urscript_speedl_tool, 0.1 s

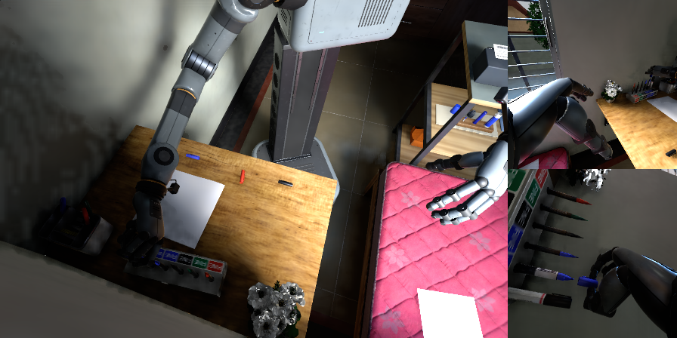R -278 576 126, -66 34 -67, 63 -23 -74, 6, tips 18 29 108, 25 59 109, 6 44 69, -13 42 61. L 357 488 245, -63 77 7, 33 18 92, 96, tips 17 13 122, 29 -106 123, 6 -107 125, -18 -107 121. Base. Camera 754, -1 86 51, 100 1 0

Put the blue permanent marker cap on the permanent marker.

speedl(in_tool([0.021, -0.003, 0.002, -0.02, 0.00, -0.08]), a=5) # right
rq_move(255) # right
set_thumb([0.000, 0.000, 0.000]) # right
set_index([0.000, 0.000, 0.000]) # right
set_middle([0.000, 0.000, 0.000]) # right
set_ring([0.000, 0.000, 0.000]) # right
speedl(in_tool([0.000, 0.000, 0.000, 0.00, 0.00, 0.00]), a=5) # left
rq_move(0) # left
set_thumb([0.000, 0.000, 0.000]) # left
set_index([0.000, 0.000, 0.000]) # left
set_middle([0.000, 0.000, 0.000]) # left
set_ring([0.000, 0.000, 0.000]) # left
set_base([0.000, 0.000, 0.00])
